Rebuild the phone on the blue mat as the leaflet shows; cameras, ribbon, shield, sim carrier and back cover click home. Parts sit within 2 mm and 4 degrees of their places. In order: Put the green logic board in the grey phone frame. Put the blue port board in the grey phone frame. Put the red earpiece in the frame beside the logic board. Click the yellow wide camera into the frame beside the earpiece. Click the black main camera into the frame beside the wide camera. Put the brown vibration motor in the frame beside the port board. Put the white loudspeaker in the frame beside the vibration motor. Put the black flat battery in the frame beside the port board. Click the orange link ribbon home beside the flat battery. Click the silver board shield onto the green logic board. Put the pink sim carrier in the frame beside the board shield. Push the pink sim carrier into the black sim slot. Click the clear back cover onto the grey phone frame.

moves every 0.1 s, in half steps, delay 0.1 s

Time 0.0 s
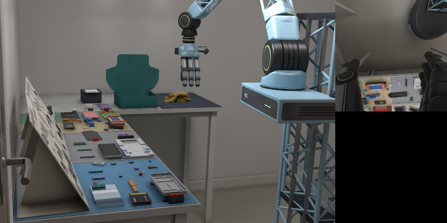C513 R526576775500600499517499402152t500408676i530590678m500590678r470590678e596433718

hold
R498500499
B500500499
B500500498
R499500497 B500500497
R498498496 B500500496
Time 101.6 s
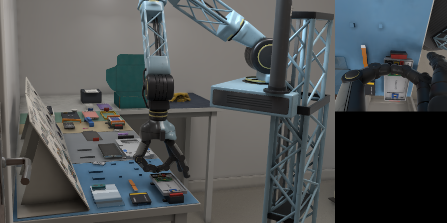C513 R496627591500600500596500529000t500489657i530595676m500507660r470595676e492467664

hold
R497496517500506500500t500504498r500501500
R494492534498512499500t500500499i500509496m500498498r500509495
R490490552499522497500t500494500i500520489m500507500r500520489
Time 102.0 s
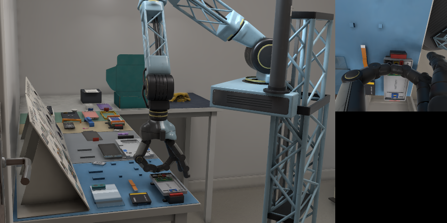C513 R495626593500600500597500526000t500488657i530595676m500507660r470595676e492466666

R489492563500530496500t500490501i500527482m500513500r500522487
R487496574500542496500t500491501i500521485r500519487
R488500581500550496500r500511491
R489502584500554493500
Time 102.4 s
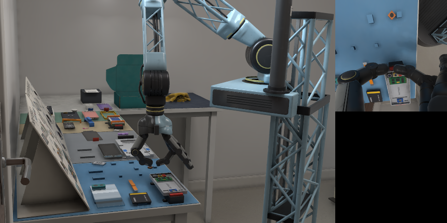C513 R493625606502600499600498503015t500480658i530623659m500518660r470620662e495461675

R487506583500554493500t500499500m500500501r500505496
R487510578499548495500
R490514568499540495500m500499500
R491520555498532496500e497508537
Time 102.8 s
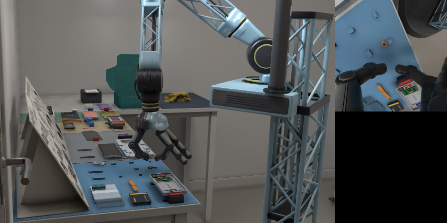C513 R491627623506600497593493465017t500478658i530625657m500519661r470624658e497459685

R493524544499524497500t500501500
R495524529501516498500
R498520515501510498500
R499514506
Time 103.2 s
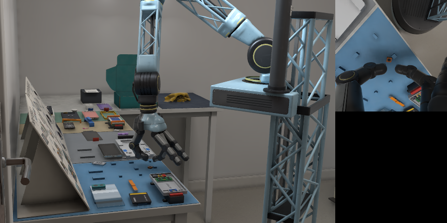C513 R490631630508600496588491453016t500479658i530625657m500519660r470625657e495461689

hold
hold
hold
R500498500500510500500
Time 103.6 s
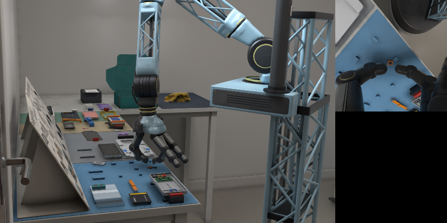C513 R490632630508600496588491452016t500479658i530625657m500519660r470625657e495462689

R500498500500518500500
R500498500500524500500
R500498500500526500500
R500498500500522500500
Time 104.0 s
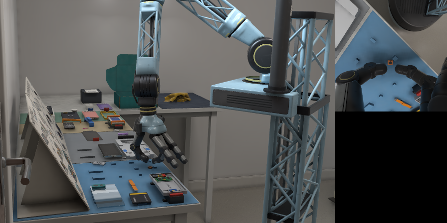C513 R490632630507600495581491442016t500479658i530625657m500519660r470625657e496460686

R500500500500516500500
R500500500
hold
hold
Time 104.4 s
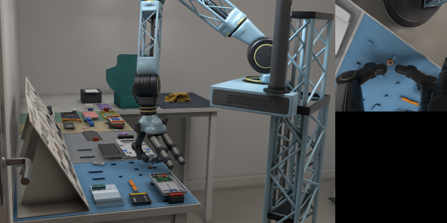C513 R490632630507600494575491434016t500479658i530625657m500519660r470625657e496459685

hold
R500506500
R500514500
R501518498
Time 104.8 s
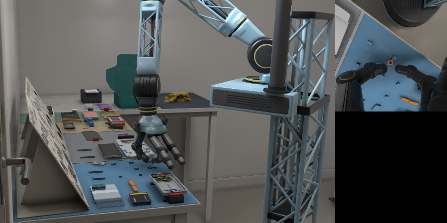C513 R490633630507600494575491434016t500479658i530625657m500519660r470625657e496460684

R500518500
R500516500
R500512500
R500508500
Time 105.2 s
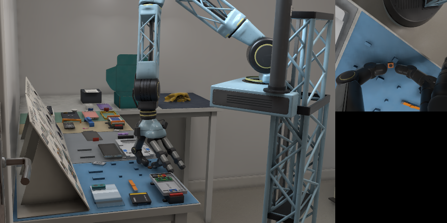C513 R490636629507600494575491434016t500479658i530625657m500519660r470625657e494462682

hold
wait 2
Rt500503500m500496500
Rt500505500m500495500
Rm500495500
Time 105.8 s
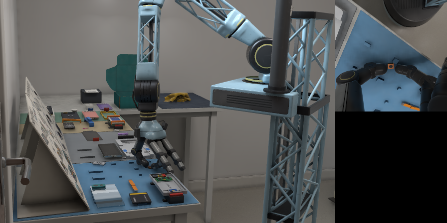C513 R490637630507600494575491434013t500480658i530625657m500517660r470625657e494462681

Rt500504500m500495500
Rt500503500m500495500
Rt500499499m500499499
Rt500501498i500498502m500496497r500498502
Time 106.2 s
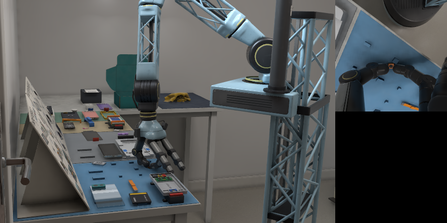C513 R490637630507600494575491434006t500483658i530625657m500513661r470625657e494462682

Rt500502498i500495504m500496497r500495505
R500498500t500503498i500493506m500495497r500493506
R500492500t500504498i500492506m500494497r500492506
R500484500i500492506m500493497r500492506
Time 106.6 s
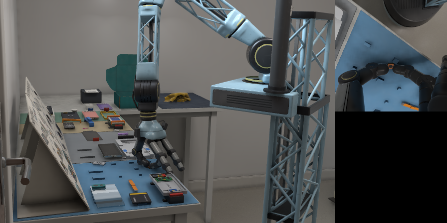C513 R490637630507600494575491434006t500483658i530619662m500513660r470619662e494462682

R502476501t500505498i500492506r500492506
R502470501i500492505r500492505
R500470500i500492505m500492496r500492505
R500476500i500492505r500492505
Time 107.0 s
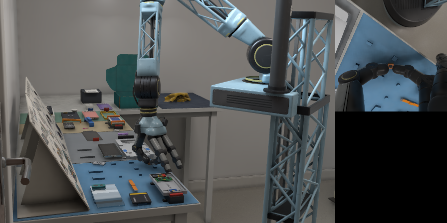C513 R490632630506600494575491434006t500483658i530609669m500513660r470609669e497458685

Ri500492505r500492505
Ri500492504
hold
hold
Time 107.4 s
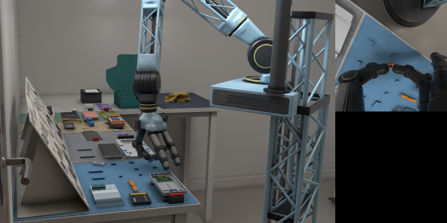C513 R490629630507600494575491434006t500483658i530599674m500513660r470600674e498458686

R506482490500498500500i500496501
R510466476500494500500
R518458453500486500500
R526468434500478500500
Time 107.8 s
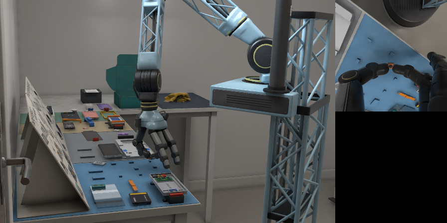C513 R491625627507600494577491436006t500483658i530594676m500513660r470600675e500455686

R535480412500466500500
R539488398500456500500
R541496394500450500500e473532447
R540498396498448499500e471540446
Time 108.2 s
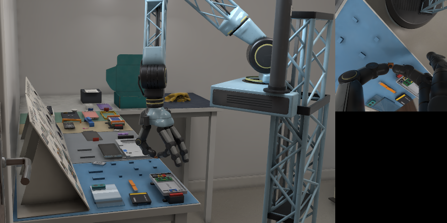C513 R499621606508600497592492462006t500483658i530594676m500513660r470600675e498457675

R540500399499446497500e473542443
R539500398500446500500e477542436
R540500396500448500500e477544431
R540500396498450499500
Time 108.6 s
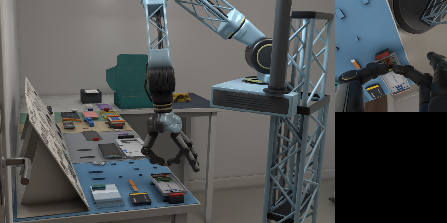C513 R506621588509600500599491494006t500483658i530594676m500513660r470600675e492466663

R537504404498456499500
R534512413500464500500
R529518427500474500500
R524522442500482500500
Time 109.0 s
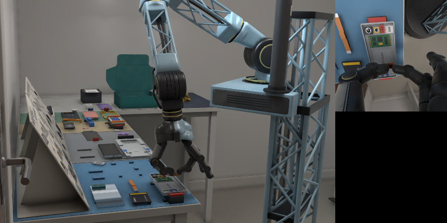C513 R513623570510599503597490523006t500483658i530594676m500513660r470600675e490474649

R515524462497490501500
R509522477497496501500
R505514491
hold
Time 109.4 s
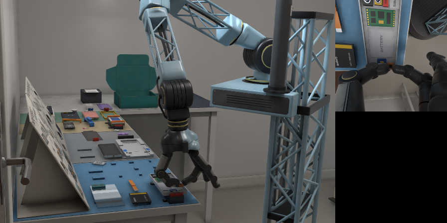C513 R516628562510599503595490529006t500483658i530594676m500513660r470600675e489479643

R499500502
R499500502500500500500
hold
hold
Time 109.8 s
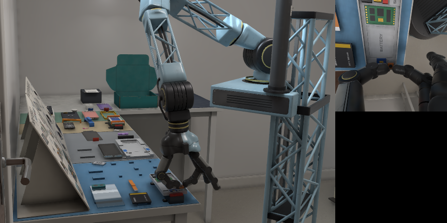C513 R516628562510599503595490529006t500483658i530594676m500513660r470600675e489479642

R499504502
R498508503
R499510502
R502510501
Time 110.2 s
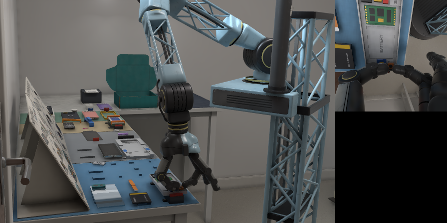C513 R516629563510599503595490529006t500483658i530594676m500513660r470600675e489480642

R502512501
R500500500
hold
hold
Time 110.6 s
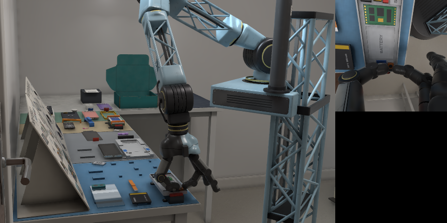C513 R516630563510600503595490529006t500483658i530594676m500513660r470600675e489480642

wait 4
R502498501
R503496502
hold
hold
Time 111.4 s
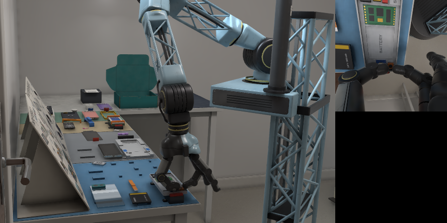C513 R516629563510600503595490529006t500483658i530594676m500513660r470600675e489479642

R500498500
hold
hold
Rt500506497m500493497
hold
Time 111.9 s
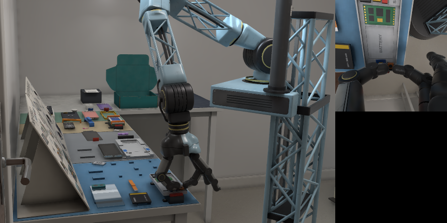C513 R516629563510599503595490529006t500483658i530594676m500513660r470600675e489479642

R500500500500498500500
hold
R500504500
R500510500
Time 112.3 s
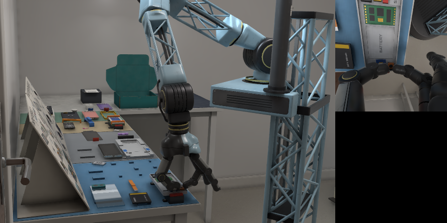C513 R516629563510599503595490530006t500483658i530594676m500513661r470600675e489480642

R500512500
R500498500
hold
hold
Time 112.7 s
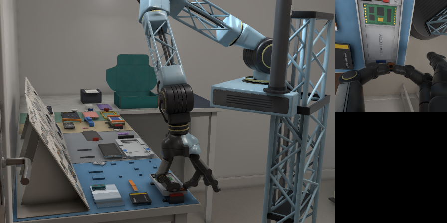C513 R516629563510599503595490530006t500484658i530594676m500513660r470600675e489480642

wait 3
Rt500504498m500494497
Rt500501499m500498499
Rt500499500m500501500
hold
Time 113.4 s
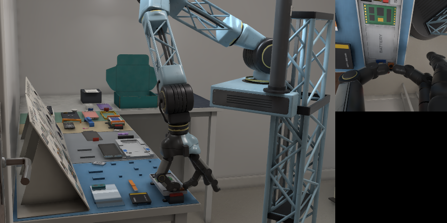C513 R516629563510599503595490530006t500484658i530594676m500513661r470600675e489480642

Rt500498500m500502500
Rm500502500
Rt500497500i500504498m500504500r500503498
Rt500498500i500511495m500503500r500509494
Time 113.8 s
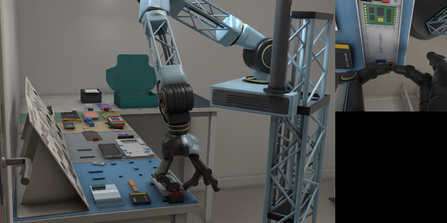C513 R516629563510599503595490530012t500481658i530596675m500517661r470601674e489480642

Rt500499500i500519490r500515491
Ri500516491r500516489
Rt500503500i500520486m500498500r500516487
R499494502t500505500m500494499
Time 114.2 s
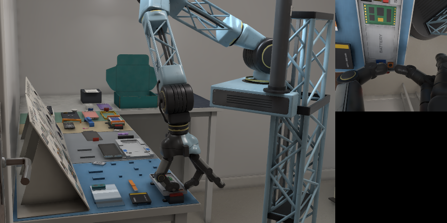C513 R516629563510599503595490530013t500481658i530616664m500517661r470616665e489480642

R499490502t500505500
R500490500t500504500m500495500
Rt500504500m500495500
Rt500504500m500495500
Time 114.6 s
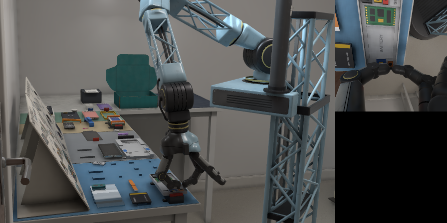C513 R516628563510599503595490530000t500487658i530624657m500510660r470619662e490479642

Rt500504500m500496500
Rt500500499m500499500
R499500502501500503500t500501499i500499501m500496498r500504496
R494502503499500506500t500502499i500496503r500502499
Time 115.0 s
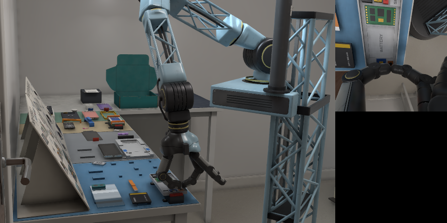C513 R516628563509600503595491530000t500488658i530624658m500508660r470618662e490478642

R490502501498500508500t500502499i500495505r500501500
R490502501497500510500i500495504r500499500
R493504500i500493505
R499508502r500498501
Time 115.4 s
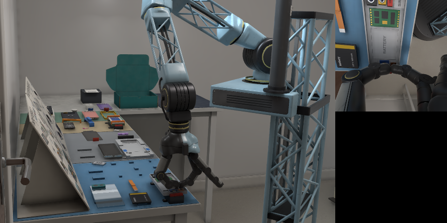C513 R514629563504600501595496530000t500488658i530616664m500508660r470614666e492476640

R499512502i500494504
R500512500i500496503r500504497
R500512500
R500498500
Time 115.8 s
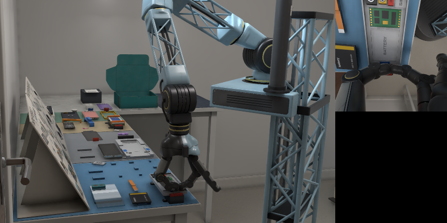C513 R514630563503600501595496530000t500488657i530611667m500508659r470613667e492477640

Rt500501500m500498500
Rm500498499
Rt500501499
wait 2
R502490501
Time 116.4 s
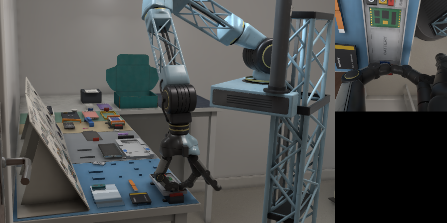C513 R514630563504600501595496530000t500488657i530611668m500508660r470614666e492476640

R502480501
R500466500
R500462500
R500472500
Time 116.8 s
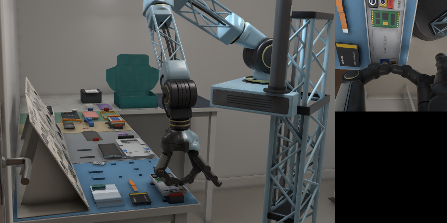C513 R513624563503600501595496530000t500488657i530611668m500508660r470614666e493473642

hold
hold
hold
Rt500498503m500501502r500504497
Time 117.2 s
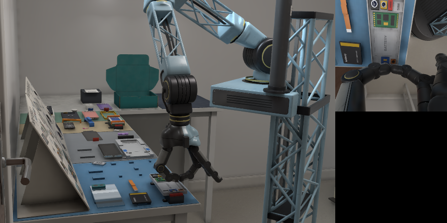C513 R514623563504600501595496530000t500488657i530611668m500508660r470614666e493472643

Rt500481515i500504497m500517513r500505496
Rt500453523i500509493m500547523r500505496
Rt500432517i500512491m500569517r500505496
Rt500440505i500510492m500563504r500505496
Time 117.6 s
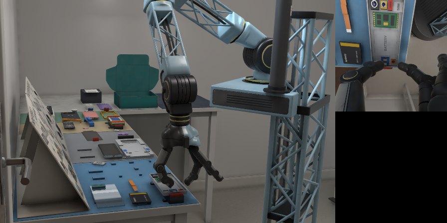C513 R514623563504600501595496530078t500450680i530619662m500552683r470619662e493472643

Rt500461497r500505495
R488504497t500463494m500517496r500504496
Rt500461491i500503497m500506498r500504496
Rt500455487
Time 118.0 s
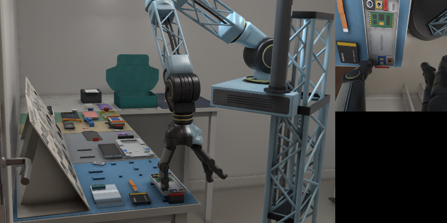C513 R516622564504600502595496530122t500445685i530622660m500590679r470620661e494471642

R481504496t500462489i500503497m500499500
R477490503499500502500t500474490m500495500r500504496
R472474516t500481492m500492500
R471462546499502502500t500493494m500490500
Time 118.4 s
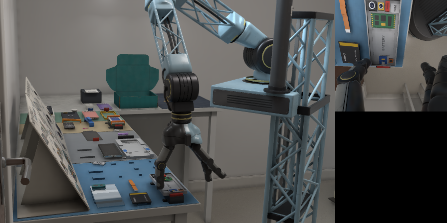C513 R512619566504600501596496529135t500424678i530621661m500583679r470620661e494469645

R476462574499504502500t500507497m500490499
R467472601500506500500t500510498m500490499
R458488621500508500500t500507499m500490499e506466601
R453496632500510500500m500490500e508470606
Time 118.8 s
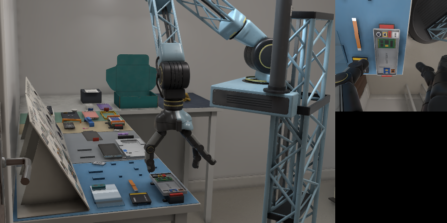C513 R505615586503600500597497525113t500434676i530621661m500570678r470620661e496461662

R453498632502510501500t500502500m500490500e512472604
R454500631502510501500t500504500m500489500
R453500630500512500500t500506500m500489500
R453500632500512500500t500508500m500489500
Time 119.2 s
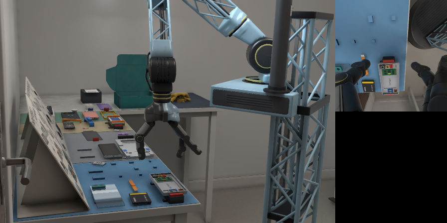C513 R497614609502600500598498519098t500437676i530621661m500558678r470620661e499455683

R453500632502514501500t500508500m500489500
R454500631502514501500t500507500m500488500
R454500631502514501500t500507500m500488500
R453500632500514500500t500507500m500488500
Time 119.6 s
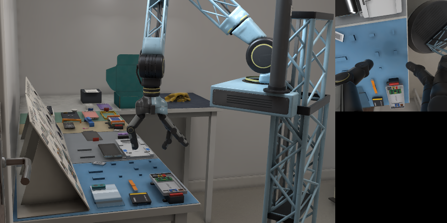C513 R486614639502600500600498508074t500446676i530621661m500543678r470620661e505452702

R453500632500514500500t500508500m500489500
R454500631501514503500t500510500m500489500e537500591
R454500631501514503500t500511500m500488500e538502587
R454500631502516501500t500512500m500488500e539504580
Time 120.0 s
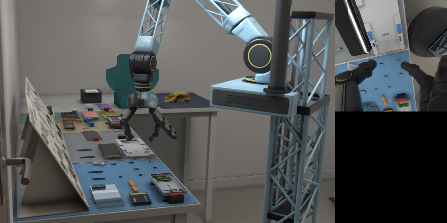C513 R478614661501600499600499500053t500455676i530621661m500531678r470620661e513452721

R453500632502516501500t500512500m500488500e539506576
R454500631502514501500t500512500m500490500
R454498631501514503500t500512500m500495500
R454500631501514503500t500512500m500496500
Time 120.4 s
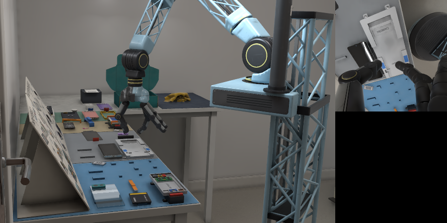C513 R468614691501600499599499489025t500470676i530621661m500519678r470620661e521454736

R454500631502514501500t500512500
R454500631502514501500t500501499m500495499r500505496
R452498631501512503500t500501500m500499500
R454500631501512503500t500503500
